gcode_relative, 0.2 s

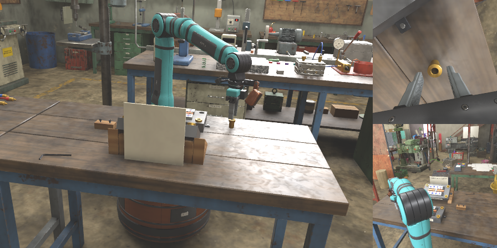R 354 446 59, 0 0 -100, -100 6 0, 45. Base. Camera 1677 691 524, -88 -30 -36, -34 94 5

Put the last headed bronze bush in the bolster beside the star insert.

G91 G1 X-0.3 Y-0.4 Z-9.0
